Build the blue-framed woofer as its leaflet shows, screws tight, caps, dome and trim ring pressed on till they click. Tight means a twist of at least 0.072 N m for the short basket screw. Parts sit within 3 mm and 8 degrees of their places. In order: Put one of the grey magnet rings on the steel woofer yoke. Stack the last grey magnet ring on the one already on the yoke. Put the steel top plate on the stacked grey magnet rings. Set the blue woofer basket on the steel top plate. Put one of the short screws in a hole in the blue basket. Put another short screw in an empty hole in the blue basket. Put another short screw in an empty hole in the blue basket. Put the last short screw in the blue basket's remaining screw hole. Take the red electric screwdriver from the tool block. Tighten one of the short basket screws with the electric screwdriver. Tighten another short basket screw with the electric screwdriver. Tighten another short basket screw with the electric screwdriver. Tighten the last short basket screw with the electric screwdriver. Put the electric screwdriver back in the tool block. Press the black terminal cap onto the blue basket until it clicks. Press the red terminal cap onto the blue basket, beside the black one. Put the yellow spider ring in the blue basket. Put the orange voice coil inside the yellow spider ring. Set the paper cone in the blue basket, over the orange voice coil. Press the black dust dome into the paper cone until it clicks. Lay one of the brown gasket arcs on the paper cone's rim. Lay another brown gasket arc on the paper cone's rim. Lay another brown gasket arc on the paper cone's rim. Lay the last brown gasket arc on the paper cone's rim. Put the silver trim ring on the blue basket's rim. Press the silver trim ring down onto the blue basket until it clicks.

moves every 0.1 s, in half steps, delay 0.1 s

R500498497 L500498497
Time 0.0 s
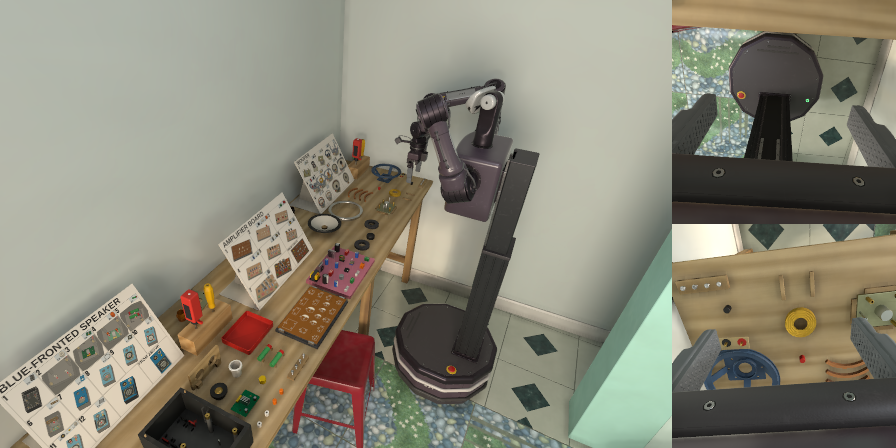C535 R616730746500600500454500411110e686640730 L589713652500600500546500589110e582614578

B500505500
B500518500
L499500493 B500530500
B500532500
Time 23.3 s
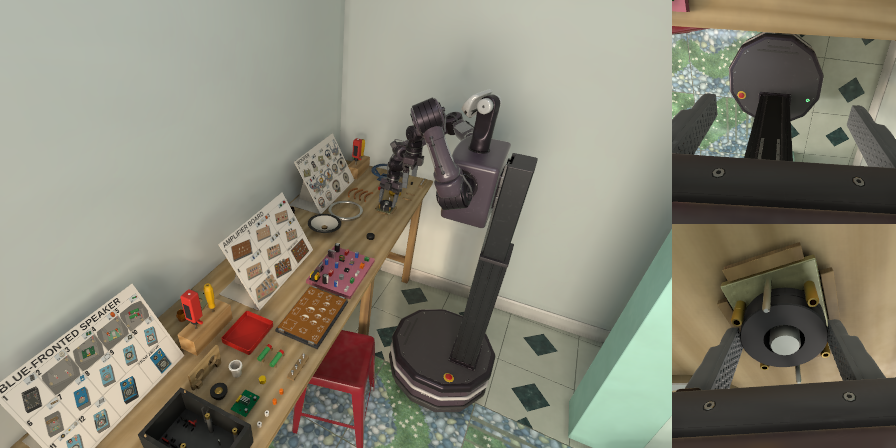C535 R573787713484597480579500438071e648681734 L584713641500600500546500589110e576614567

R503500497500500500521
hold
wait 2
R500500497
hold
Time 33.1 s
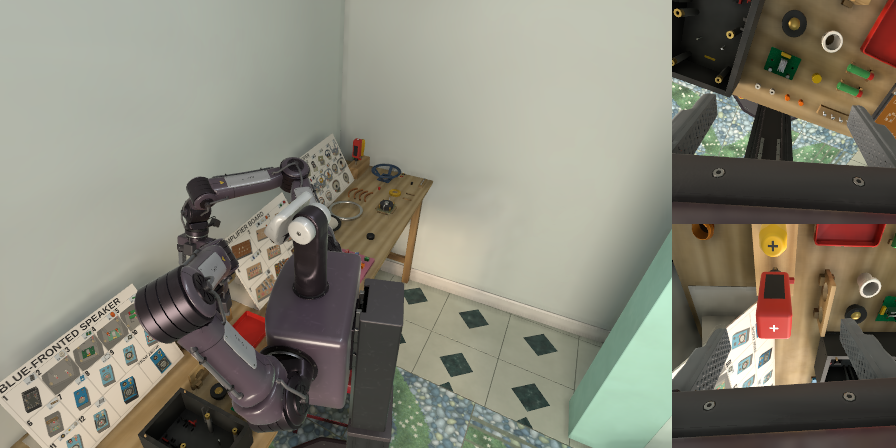C535 R396723495491597476594500467092e471655538 L429713430500600500515500599110e445614357

hold
hold
R487514531504498499500
R468528565509498498500
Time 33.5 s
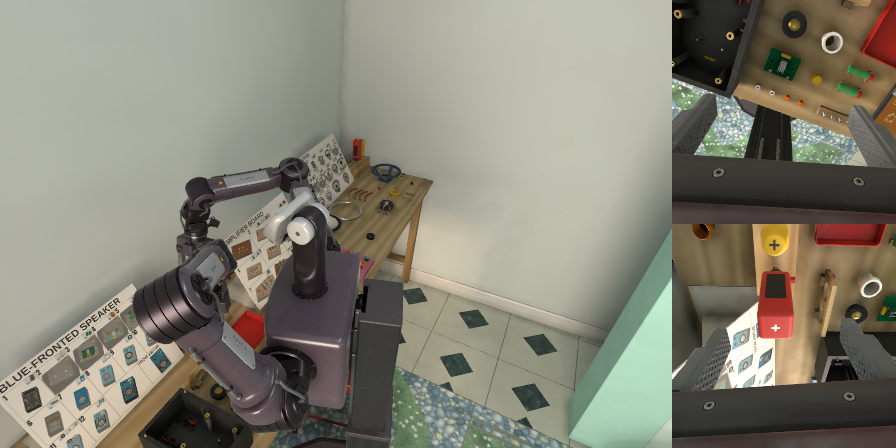C535 R395724495491597476594500467092e471655538 L428713430500600500515500599110e445614357

R460538580507496496500
R459540583510496497500
R461544582512496498500
R463550577512496498500e451504475
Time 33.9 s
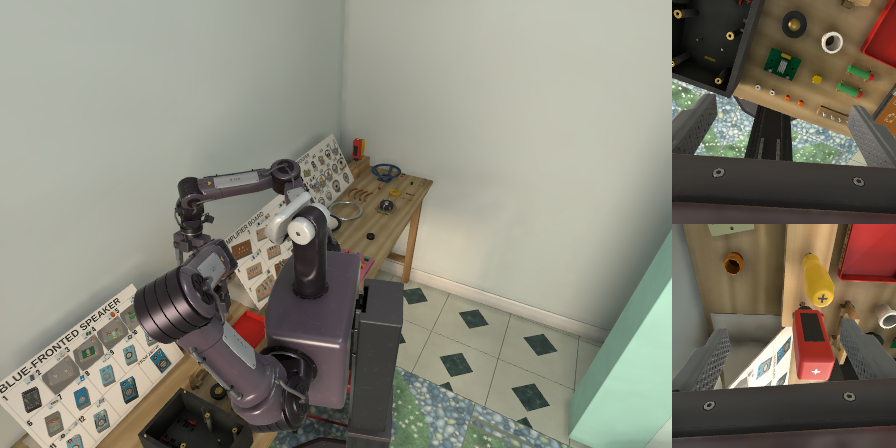C535 R387732511495598482595500470092e464655536 L428713430500600500515500599110e445614357

R468562568510496497500e447510474
R472574560512496498500e448526478
R480588545512496498500e456546487
R487596531510496500500e462558492
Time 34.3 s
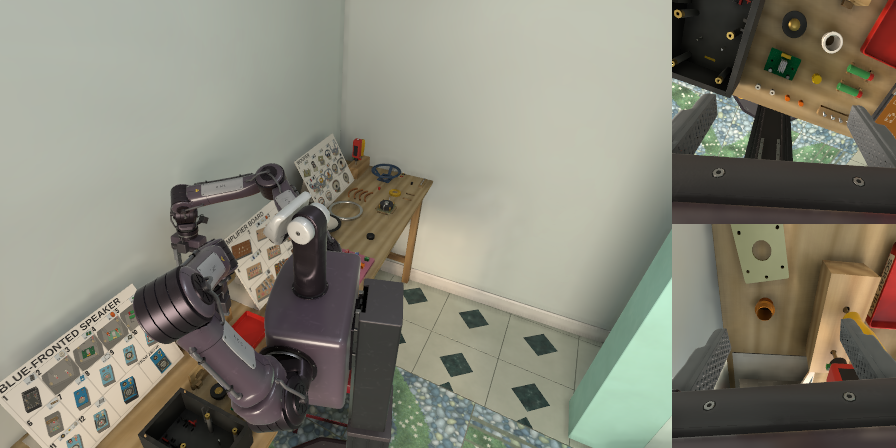C535 R379745527497599489596500473092e454658531 L428713430500600500515500599110e445614357

R494600515510496500500e468560493
R499600506512498498500e474562493
R502596499510498500500e471564487
R503586497507498499500
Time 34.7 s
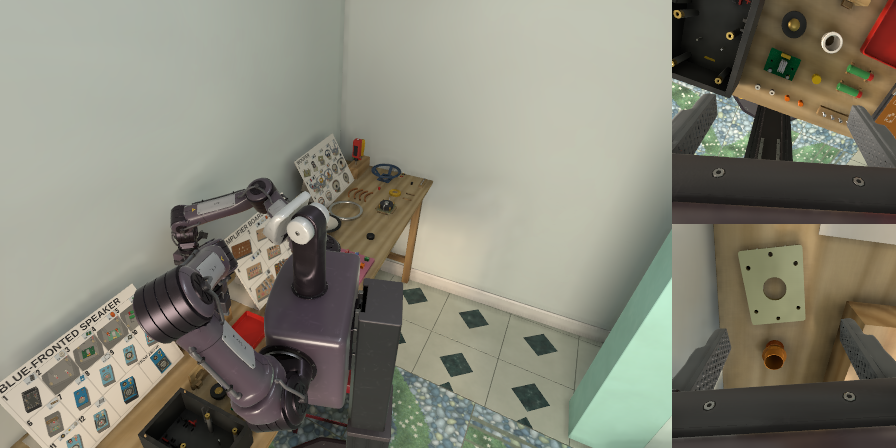C535 R377768532499600497597500475092e447671530 L428713430500600500515500599110e445614357

R503550497
R503514497
hold
R503496497
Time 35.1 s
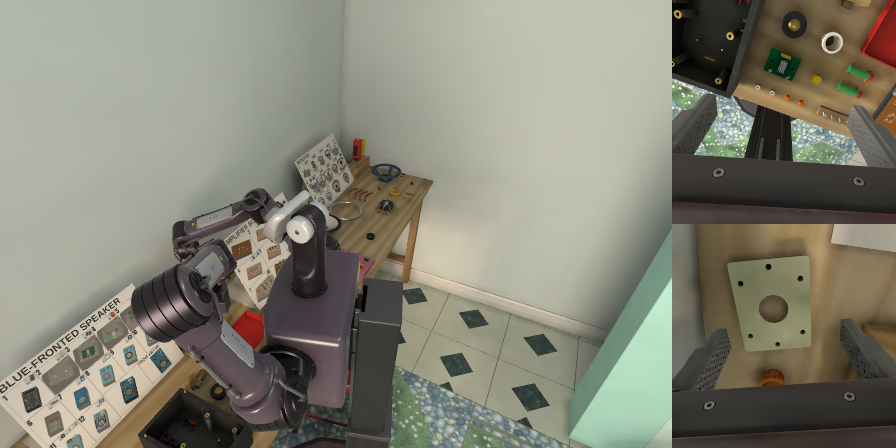C535 R377780532500600500597500476092e445678528 L428713430500600500515500599110e445614357

R500502500
R492528506
R486554511
R491556508e475550476
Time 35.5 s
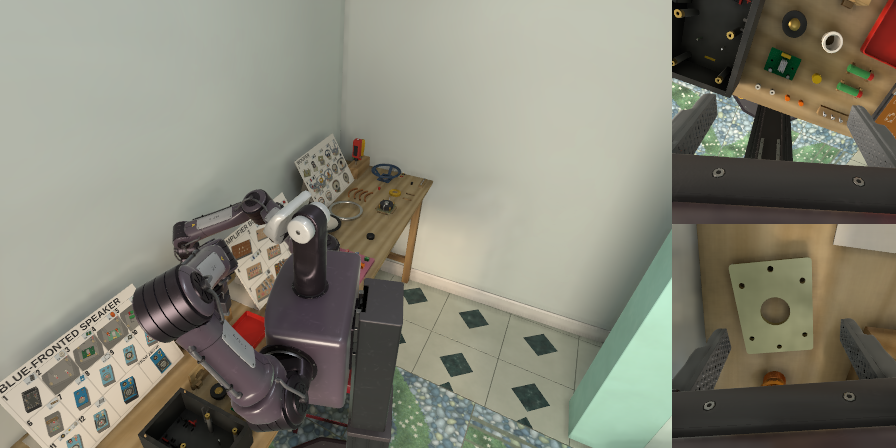C535 R376782533500600500597500476092e443680527 L428713430500600500515500599110e445614357

R498542501e486542486
R504522499
hold
hold
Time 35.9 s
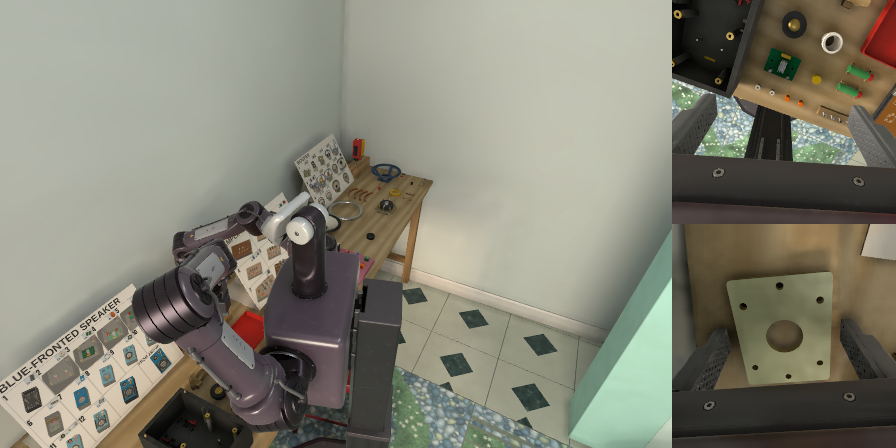C535 R374792535500600500597500476092e440687524 L428713430500600500515500599110e445614357

hold
L500500497
hold
R503498497500500500468
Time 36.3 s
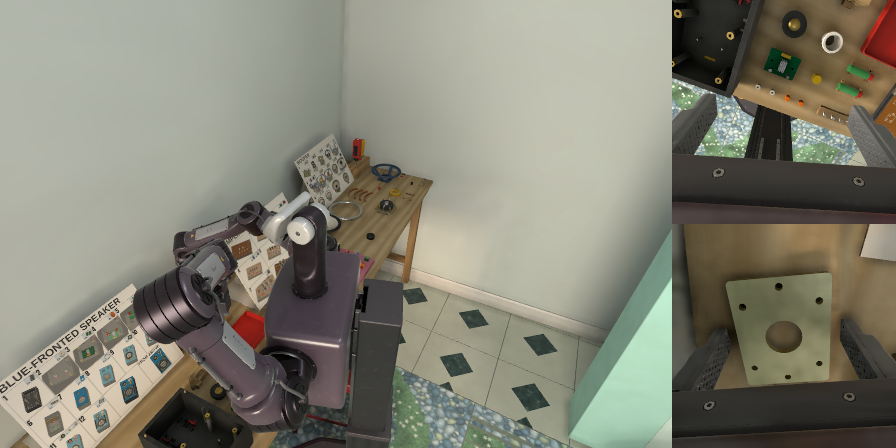C535 R374792535500600500597500476092e441687524 L428713430500600500515500599110e445614357

hold
hold
hold
hold
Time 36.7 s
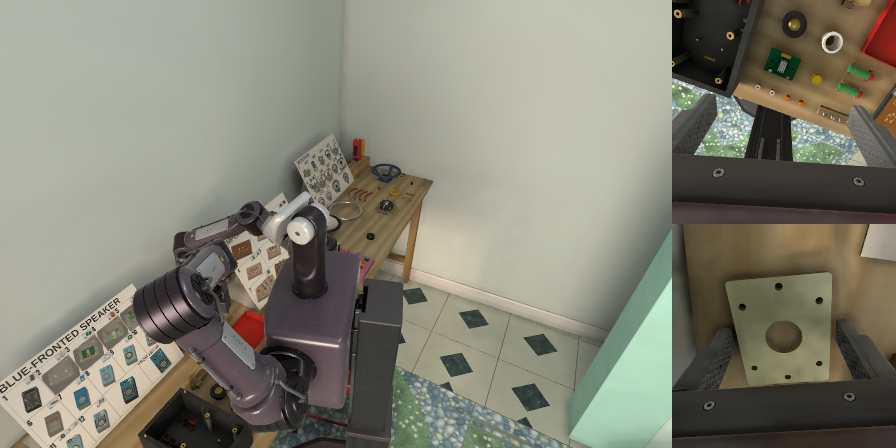C535 R375792535500600500597500476078e441687524 L428713430500600500515500599110e445614357

hold
R503492497
R503486497
R500462497500500503500
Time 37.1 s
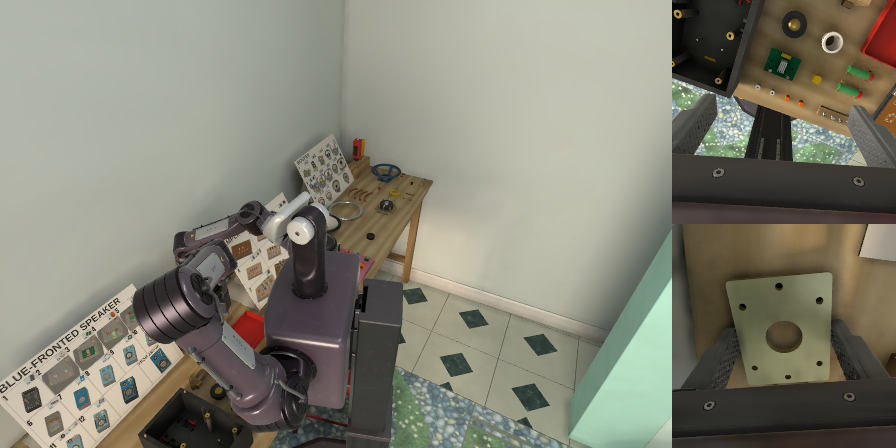C535 R375792535500600500597500476076e441687524 L428713430500600500515500599110e445614357

R499428498498498507500
R499402498498498510500
R502392499498498510500
R500390497498498507500
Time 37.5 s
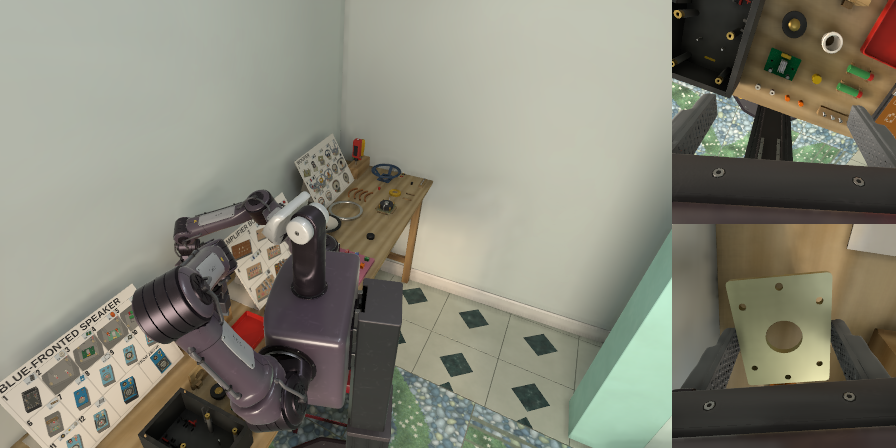C535 R374776535495600499597505477076e446680530 L428713430500600500515500599110e445614357

R500390497498496507500
R499390496e517456504
R500392497498498504500e513456500
R504392492498498504500e513454497
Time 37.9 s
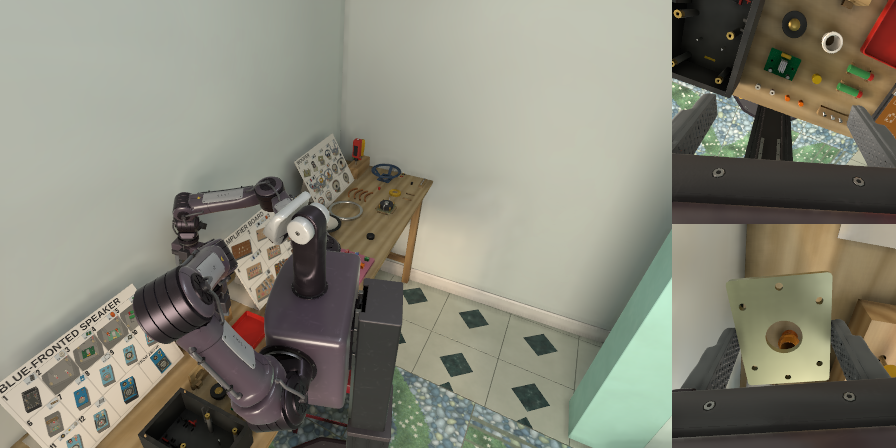C535 R374752535490599497597509479076e453670534 L428713430500600500515500599110e445614357

R510392487498498504500e513448494
R518398472500496503500e521444493
R530412452e525448495
R543432433501498502500e534456500
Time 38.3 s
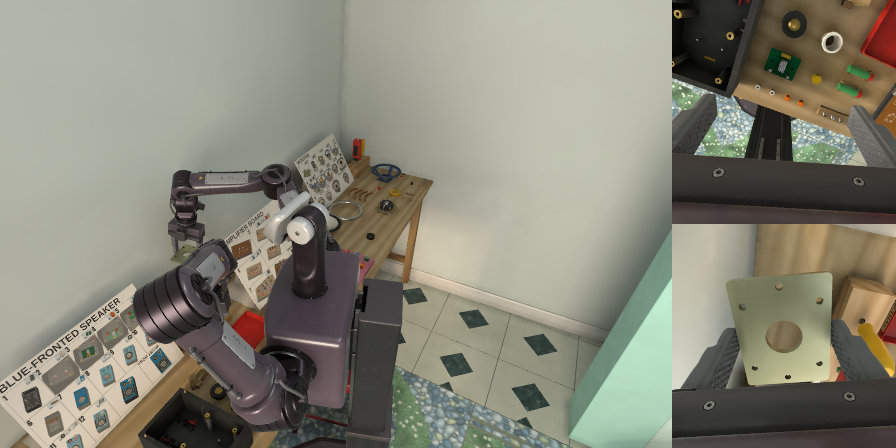C535 R376730531487599496598512481076e459659534 L428713430500600500515500599110e445614357

R553456420e535470505
R558478413500498500500e531476503
R558492410500496497500e524484504
R560498409e514492501
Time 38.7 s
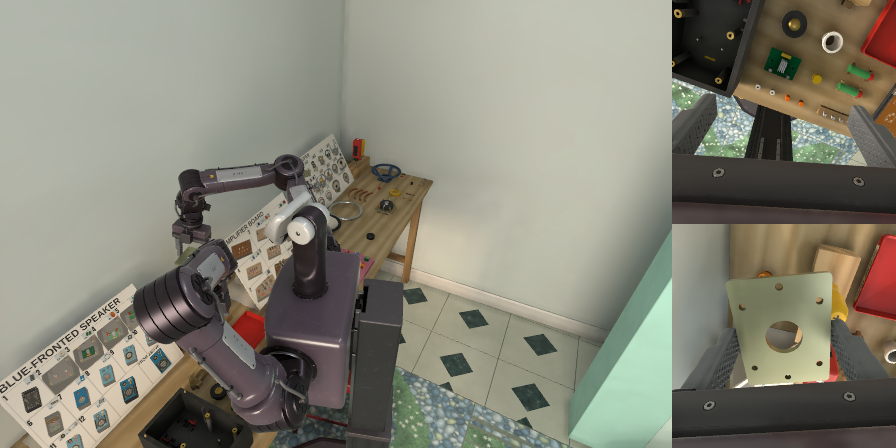C535 R388723513486599497598513483076e468651535 L428713430500600500515500599110e445614357

R558498408500498497500e510486497
R561500408500496497500e505478491
R561506408501496494500e495482488
R560522412501498494500e483492488
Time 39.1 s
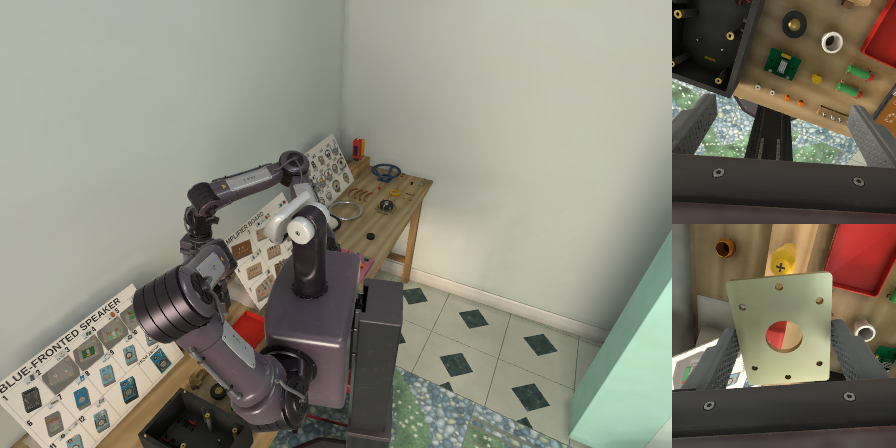C535 R401723494489599497598511485076e471648535 L428713430500600500515500599110e445614357

R552544421501498494500e471498487
R540568436502496493500
R530588457501496492500
R518594475501498492500
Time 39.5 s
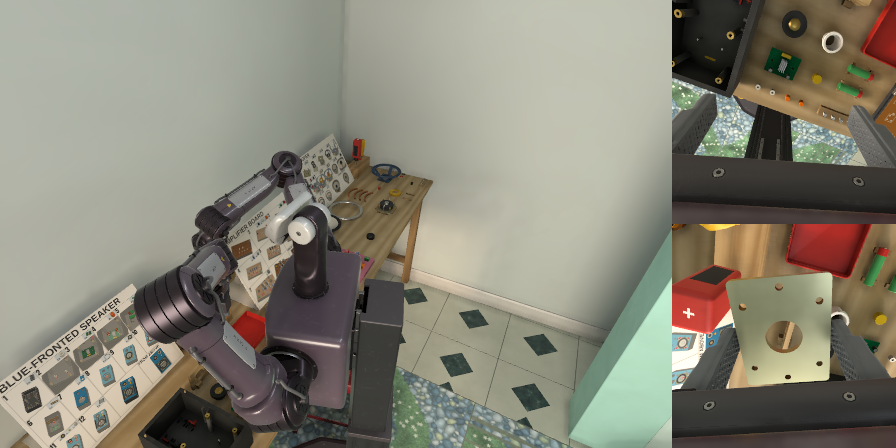C535 R411735479494600499599506488076e465647532 L428713430500600500515500599110e445614357

R511594488502498490500
R506570495502498493500
R503530497
R503502497500500500500
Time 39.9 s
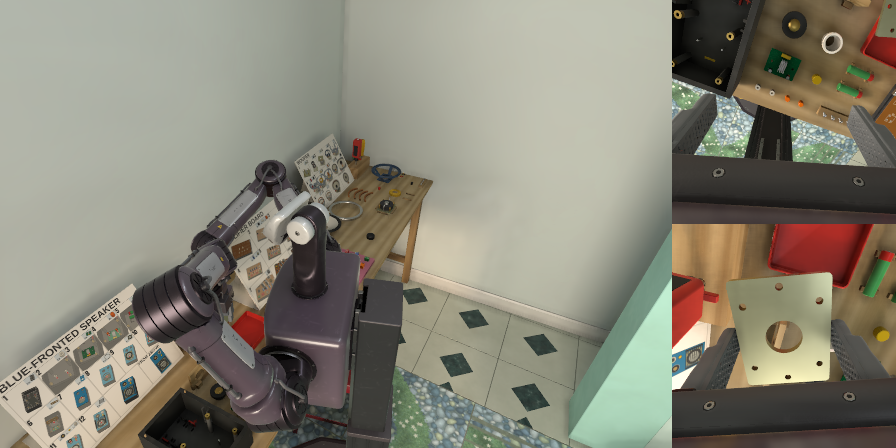C535 R412753477500600500599500489076e455654530 L428713430500600500515500599110e445614357

hold
hold
hold
hold
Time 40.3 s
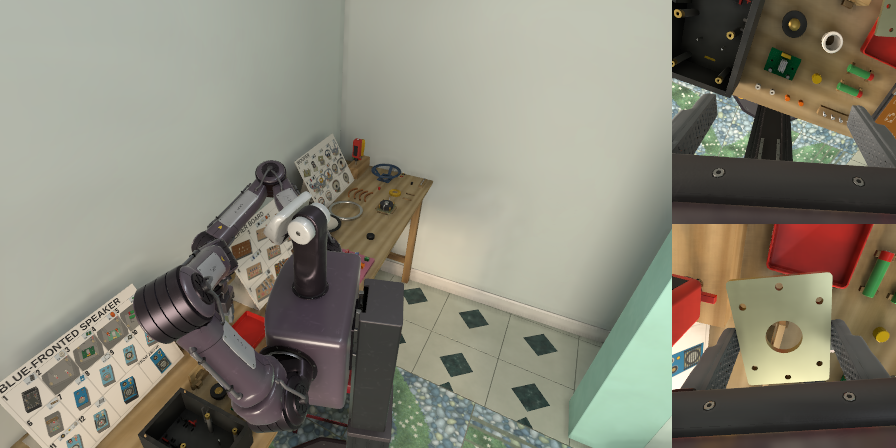C535 R413753477500600500599500489076e455654530 L428713430500600500515500599110e445614357

B495499499
B487496498
B478494496
B469491495
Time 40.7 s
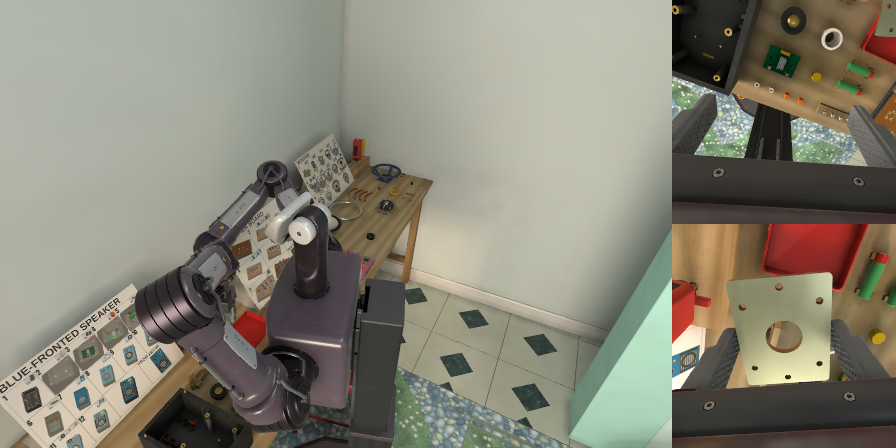C535 R416753478500600500599500488076e458654531 L431714431501600500515500599110e447614358

B461489493
B454487492
B448486491
B443485491
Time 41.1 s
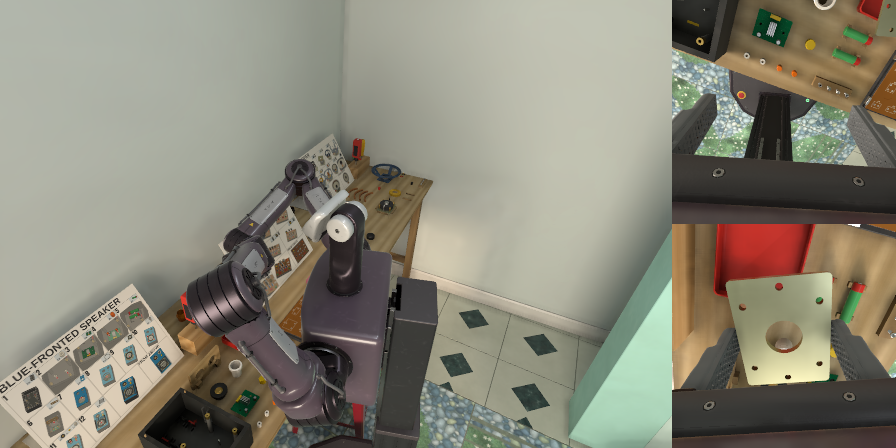C535 R437753482500600500599500486076e478654534 L451713435500600500517500598110e464614361

B439483490
B436482489
B435482489
B435483489
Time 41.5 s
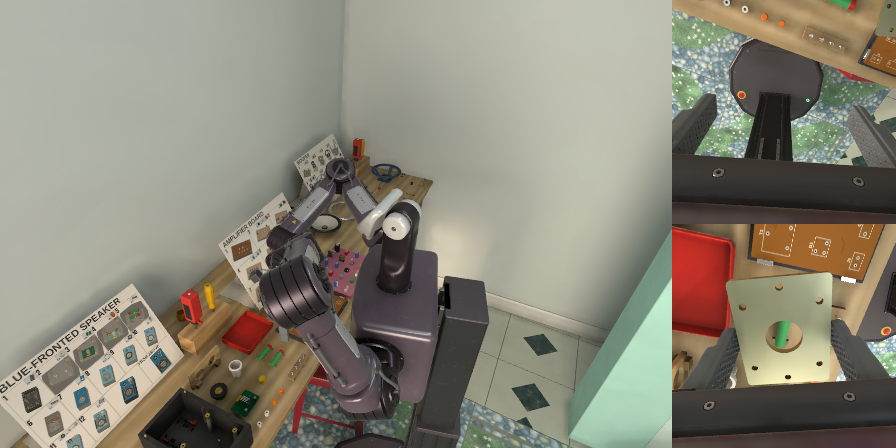C535 R467753487500600500599500483076e509654537 L480713440500600500520500598110e489614365

B436483489
B438483489
B442484490
B448486491
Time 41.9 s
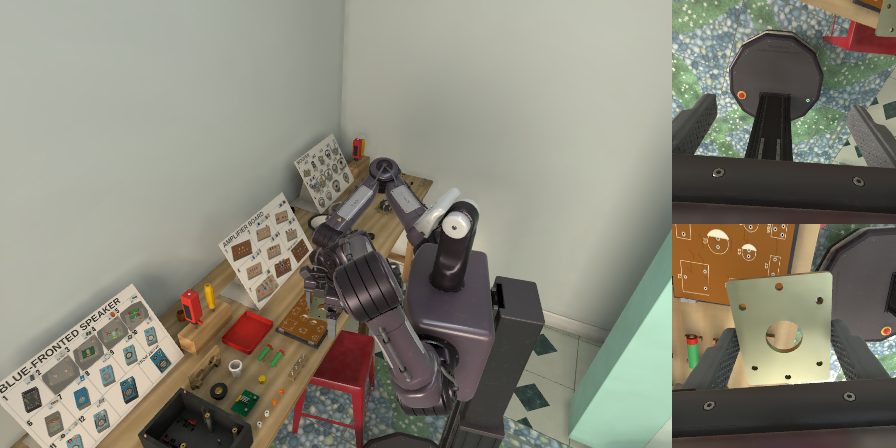C535 R499753492500600500598500480076e542654540 L510713444500600500524500597110e517614369

B454488492
B460489494
B468491495
B477493496
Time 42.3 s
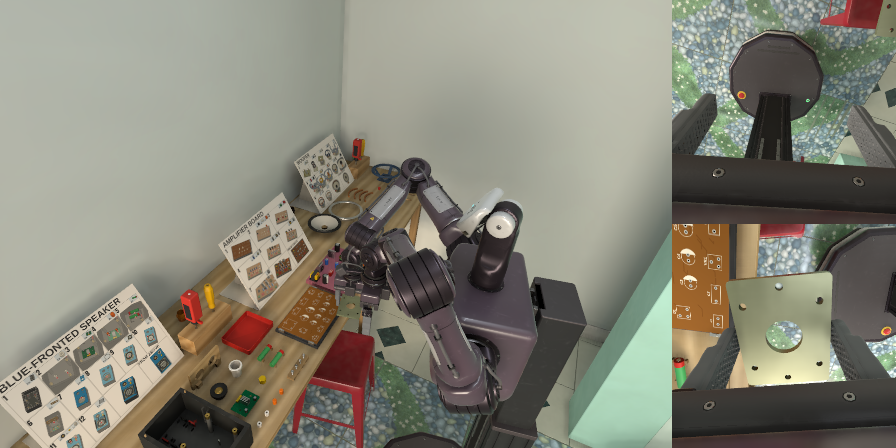C535 R521753494500600500597500478076e566654542 L531713446500600500526500597110e537614371

B486496497
B494498499
B500496499
B502489499
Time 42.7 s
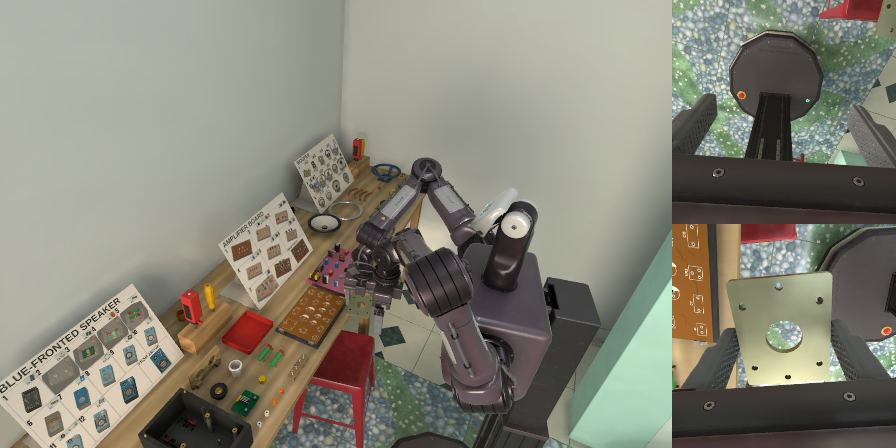C535 R527753495500600500597500477076e575654542 L536713447500600500527500596110e544614372

B502481497
B501474496
B502467494
B502460493
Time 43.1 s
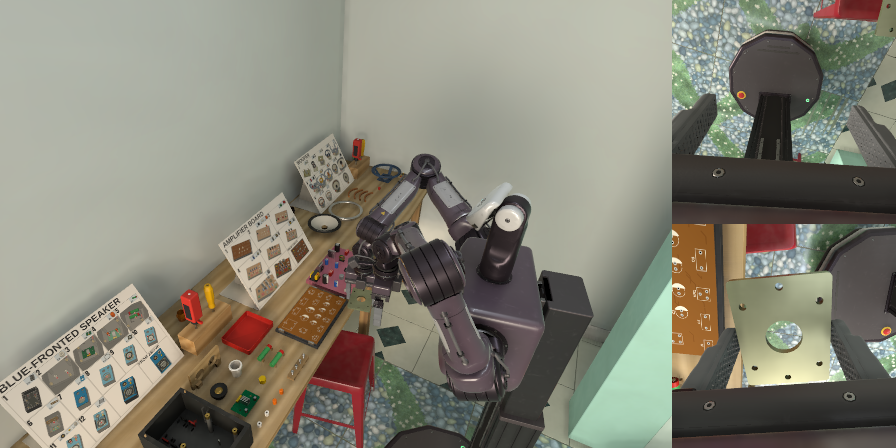C535 R529753504500600500597500476076e577654550 L538713456500600500527500596110e545614380

B503454493
B504450492
B504447491
B504444491
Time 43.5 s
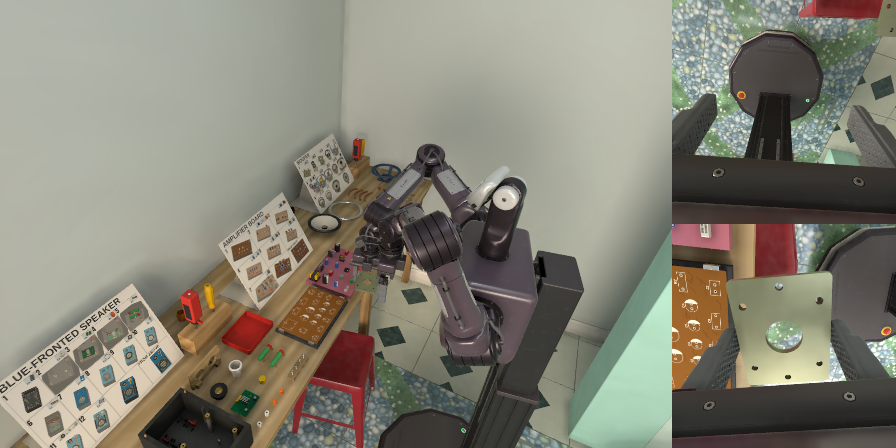C535 R535753527500600500596500473076e584654570 L543713478500600500530500595110e548614401

B504442491
B504441490
B504441490
B504442491
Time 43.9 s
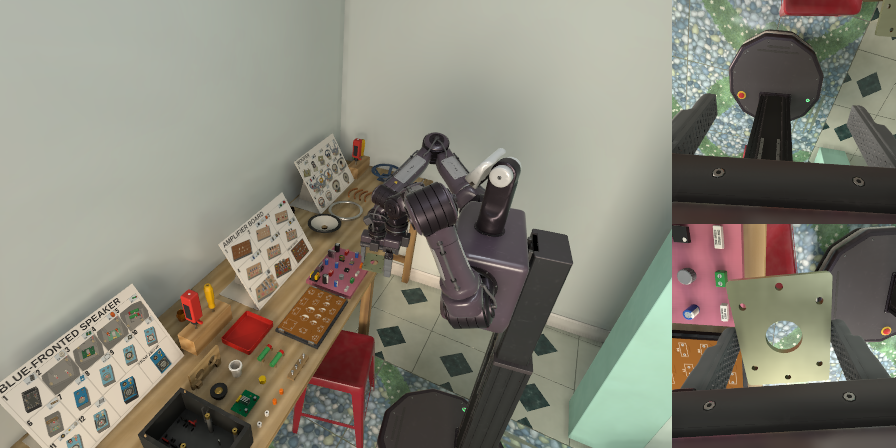C535 R544753555500600500596500471076e594654596 L550713506500600500533500595110e553614427

B503444491
B503448491
B503452492
B503457493
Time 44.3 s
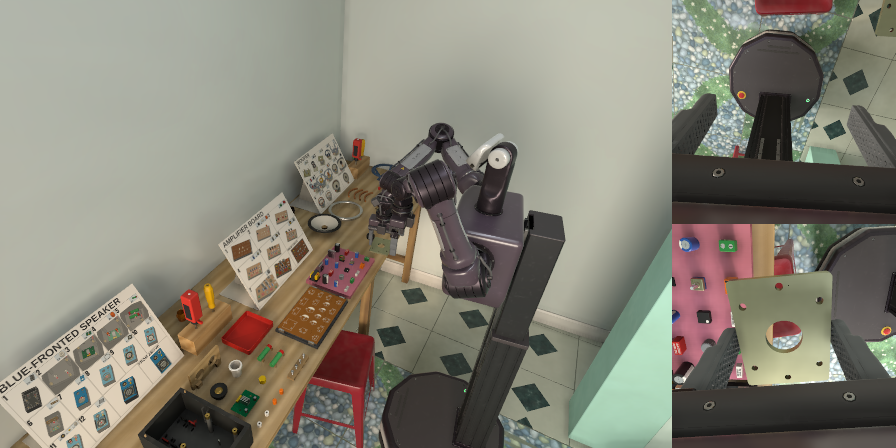C535 R553753580500600500595500468076e604654620 L558713531500600500535500594110e558614453

B503463494
B503470495
B502476496
B501484498
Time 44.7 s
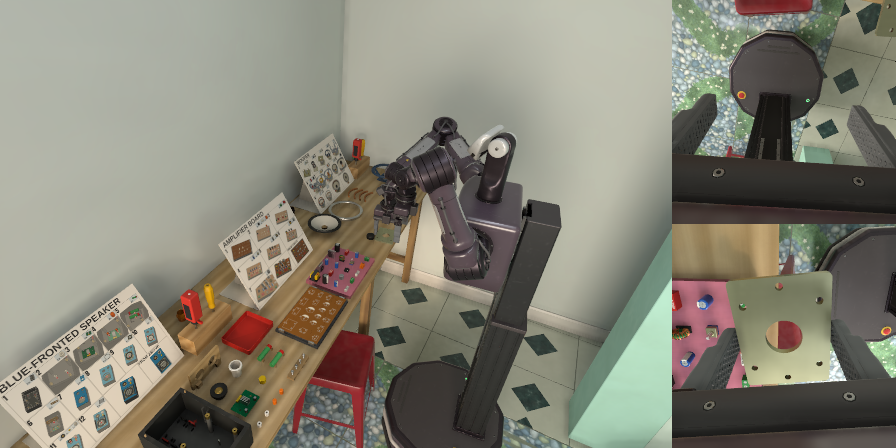C535 R558753597500600500594500466076e611654637 L563713548500600500537500593110e562614470

B500492499
B500496499
B501493499
B503486498
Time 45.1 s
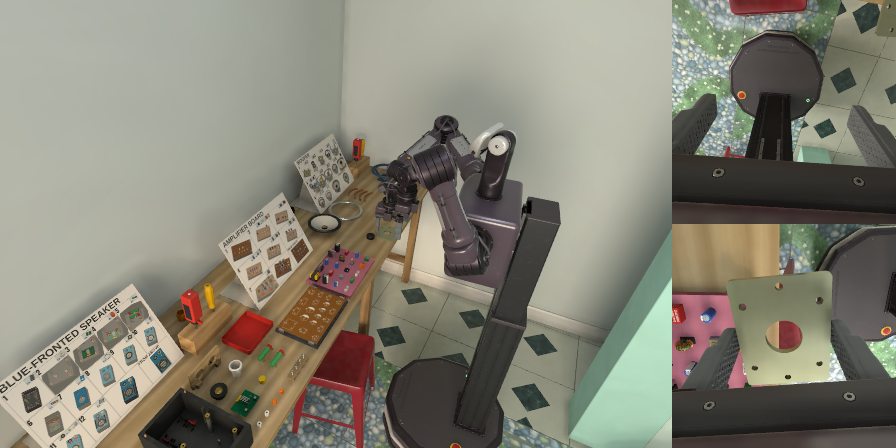C535 R560753600500600500594500466076e613654641 L564713551500600500537500593110e563614475

B505477496
B506469495
B507462494
B508457493
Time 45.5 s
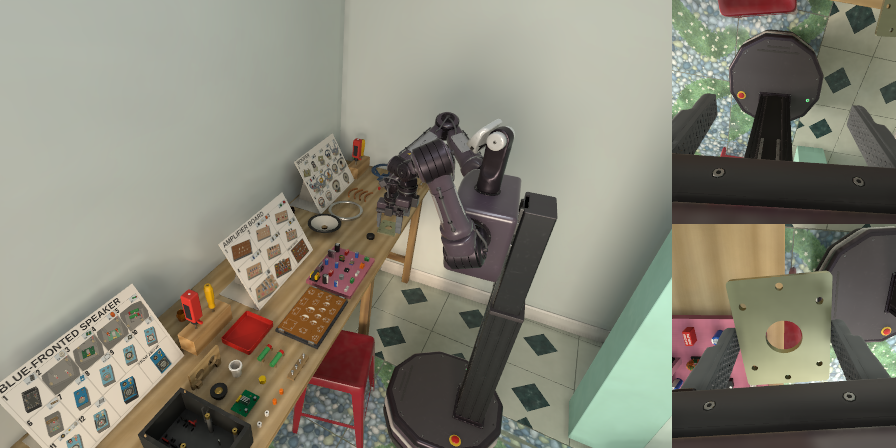C535 R563753612500600500594500465076e616654651 L566713563500600500538500592110e565614486

B509452492
B509448491
B510445490
B511443490
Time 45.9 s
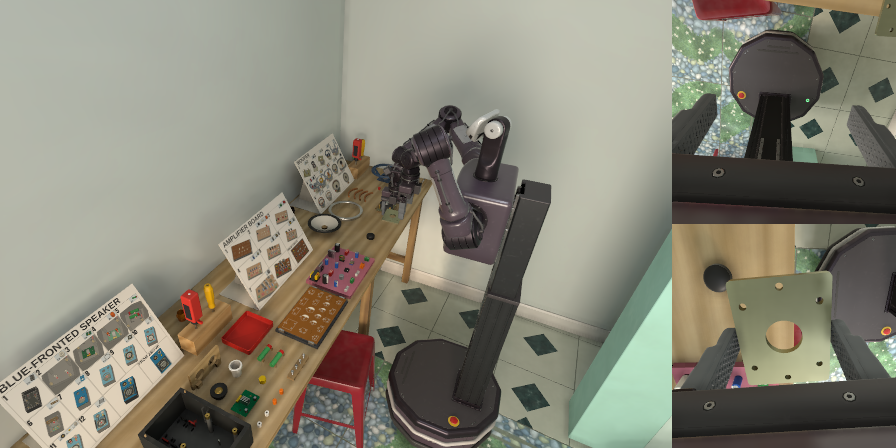C535 R570753635500600500593500462076e624654672 L572713586500600500541500591110e568614508

B511441490
B511441490
B511442491
B510444491
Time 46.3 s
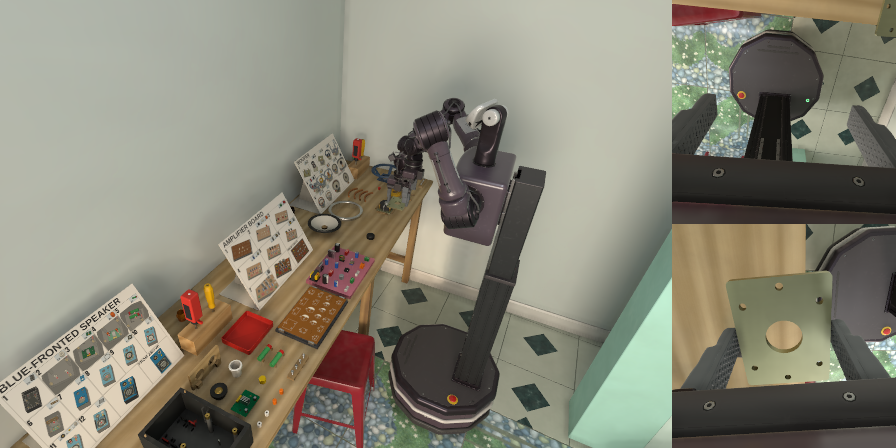C535 R579753664500600500591500460076e634654698 L580713615500600500544500590110e573614536

B509447491
B509451492
B508456493
B507462493
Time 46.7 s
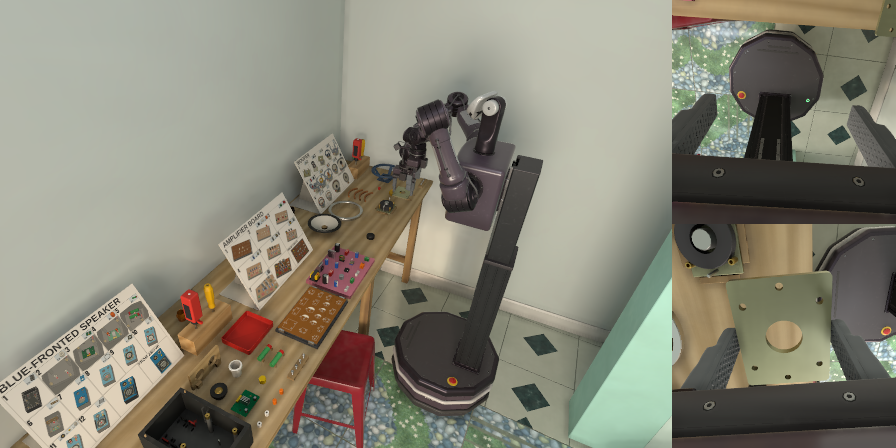C535 R588753688500600500590500457076e644654722 L587713639500600500546500589110e579614561

B506468494
B505475496
B503483498
B502491499
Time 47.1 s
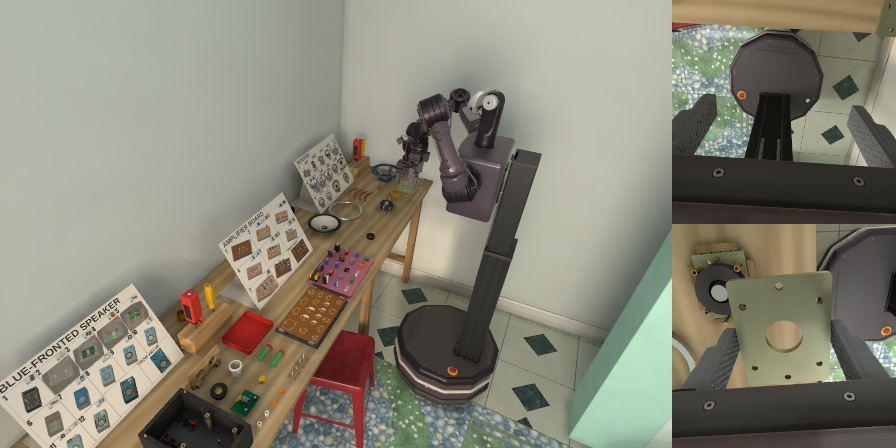C535 R593753702500600500590500456076e650654736 L592713653500600499547500588110e583614576

hold
hold
hold
hold
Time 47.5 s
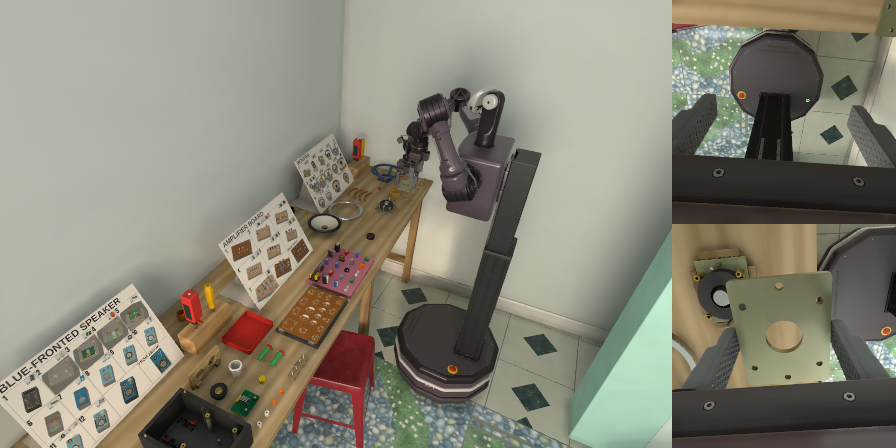C535 R593753702500600500590500456076e651654738 L592713653500600500547500588110e583614579

hold
hold
hold
hold
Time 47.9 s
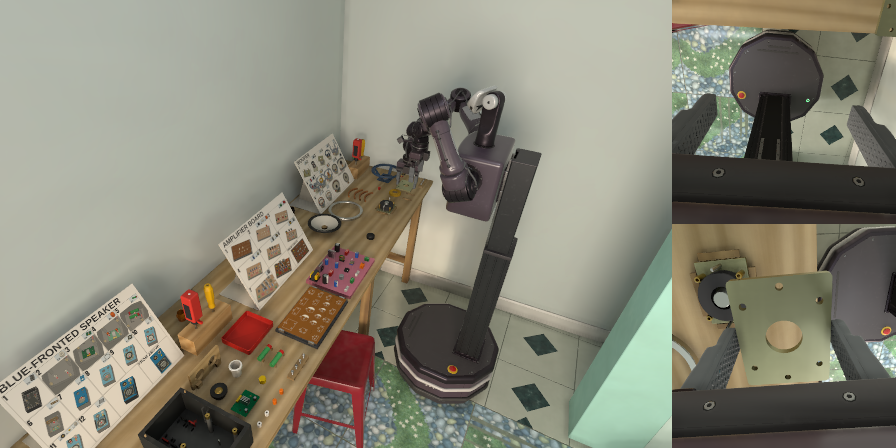C535 R593753703500600500590500456076e651654738 L592713654500600500547500588110e583614579

R478514508
R456534519
R445546525
R442550524e449540495
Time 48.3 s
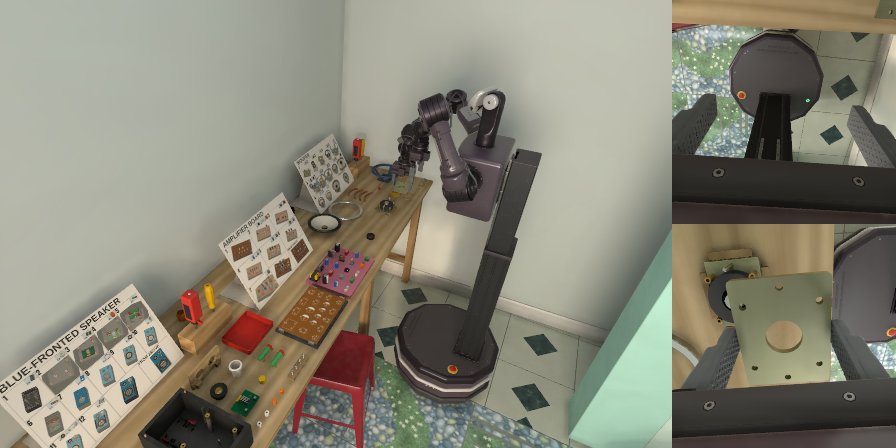C535 R587758706500600500590500456076e647656738 L592713654500600500547500588110e583614579

R445552525e451546494
R451554522e451538488
R465558514e454534486
R479558507
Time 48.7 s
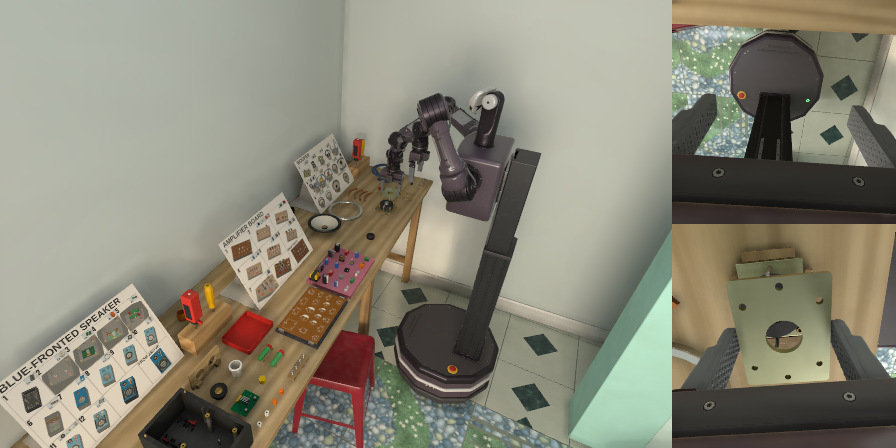C535 R575771712500600500590500456076e636664736 L592713654500600500547500588110e583614579

R491536502
hold
hold
hold
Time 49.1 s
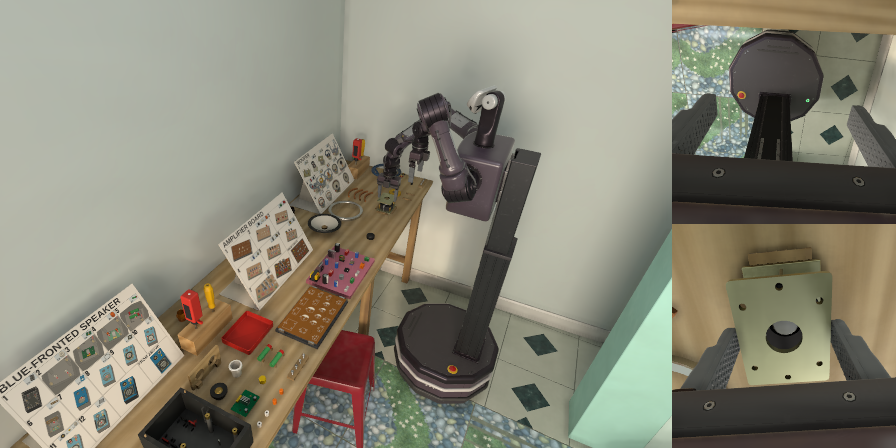C535 R573778713500600500590500456076e632669735 L592713654500600500547500588110e583614579

hold
hold
R500506497
R503516497
R503518497
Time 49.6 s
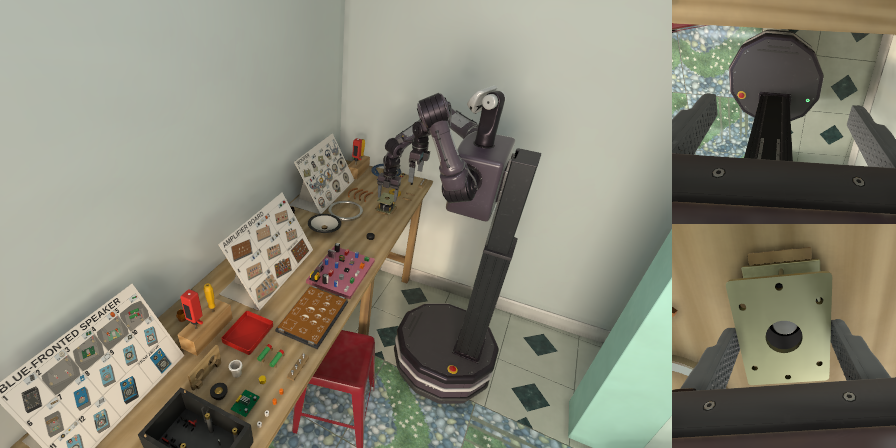C535 R573779713500600500590500456076e632669735 L592713654500600500547500588110e583614579

R502516496e494520499
R502514496e494522499
R500512497e494522499
R500506497499500498500e493518498
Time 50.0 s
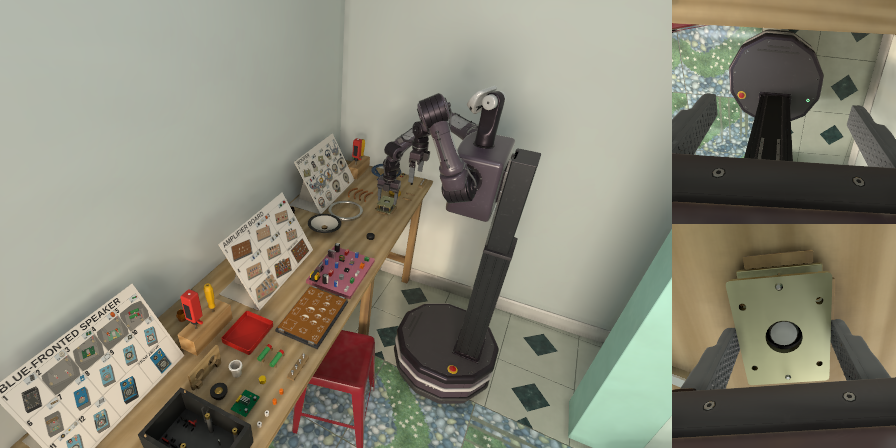C535 R573783713500600500590500456076e631673735 L592713654500600500547500588110e583614579

Re496508498
hold
hold
R500500497500500500512
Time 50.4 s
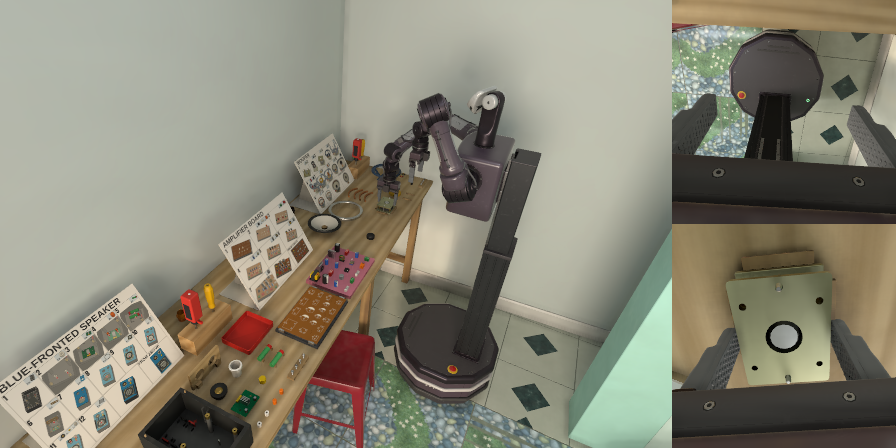C535 R573784713500600500590500456076e631675735 L592713654500600500547500588110e583614579

hold
hold
hold
R503496497
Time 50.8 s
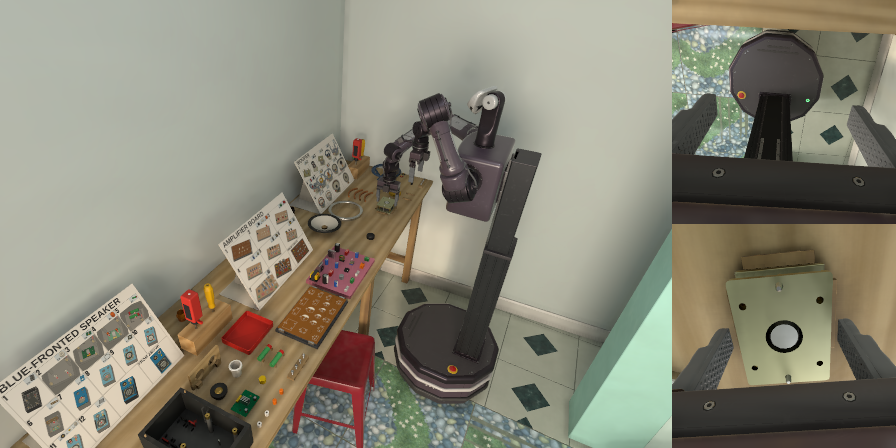C535 R573785712500600500590500456088e631675735 L592713654500600500547500588110e583614579

R503486497
R503472503500498500500
R505456522504490499500
R508446548506482498500
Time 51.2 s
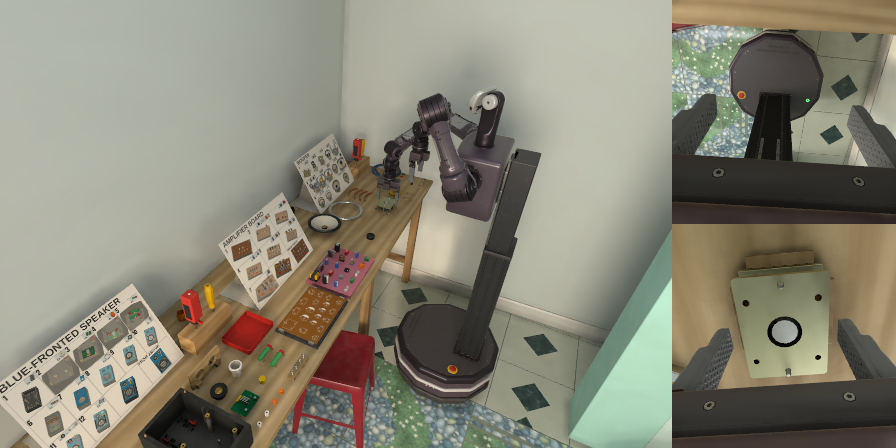C535 R573781714500600500590500457088e632673736 L592713654500600500547500588110e583614579

R510454572507478496500
R511468592507476496500e523488509
R512478599509476498500e525498511
R513484601509476498500e519496508
